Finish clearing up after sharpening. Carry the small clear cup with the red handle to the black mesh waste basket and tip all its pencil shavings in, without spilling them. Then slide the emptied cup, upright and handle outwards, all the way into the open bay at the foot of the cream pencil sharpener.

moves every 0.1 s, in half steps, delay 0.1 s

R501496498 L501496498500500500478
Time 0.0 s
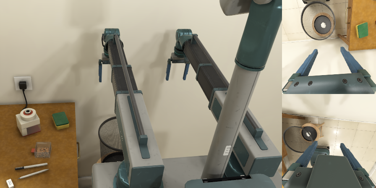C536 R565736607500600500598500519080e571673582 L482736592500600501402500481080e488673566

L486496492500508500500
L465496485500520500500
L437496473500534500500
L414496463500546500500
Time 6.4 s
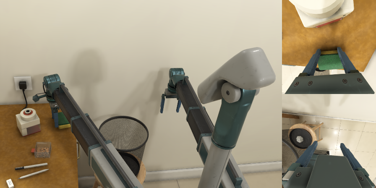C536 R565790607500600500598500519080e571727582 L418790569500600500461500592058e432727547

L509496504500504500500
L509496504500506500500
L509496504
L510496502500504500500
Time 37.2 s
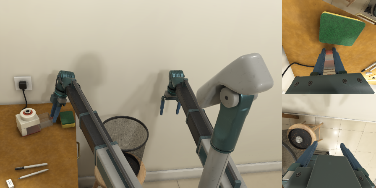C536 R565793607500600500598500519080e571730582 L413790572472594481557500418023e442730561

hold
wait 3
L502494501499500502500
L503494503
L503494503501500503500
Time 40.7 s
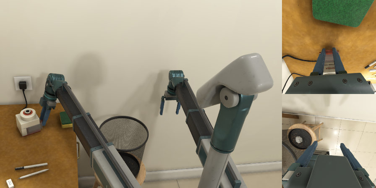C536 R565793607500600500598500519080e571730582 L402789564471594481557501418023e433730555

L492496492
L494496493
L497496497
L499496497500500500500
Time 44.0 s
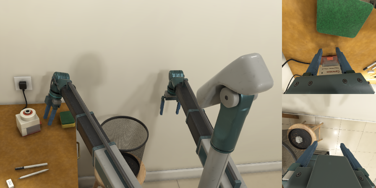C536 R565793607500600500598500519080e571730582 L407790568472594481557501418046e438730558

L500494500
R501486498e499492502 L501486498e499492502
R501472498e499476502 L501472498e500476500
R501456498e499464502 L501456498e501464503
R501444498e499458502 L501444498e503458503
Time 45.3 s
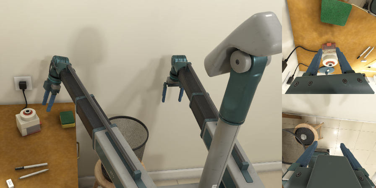C536 R565770607500600500598500519080e571708582 L407767568472594481557501418046e438708558

hold
hold
hold
hold
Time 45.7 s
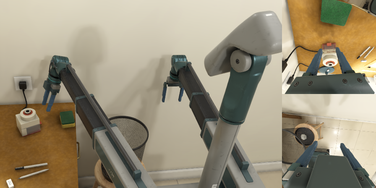C536 R565771607500600500598500519080e571708582 L407767568472594481557501418046e438708558

hold
hold
hold
hold
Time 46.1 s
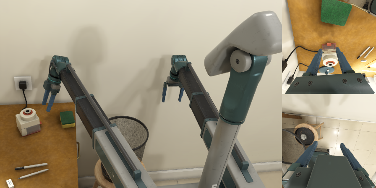C536 R565771607500600500598500519080e571708582 L407767568472594481557501418046e438708558

hold
hold
hold
hold
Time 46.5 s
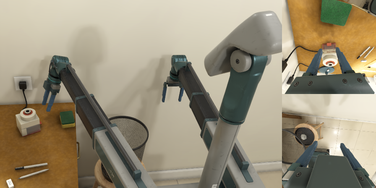C536 R565771607500600500598500519080e571708582 L407767568472594481557501418046e438708558

done
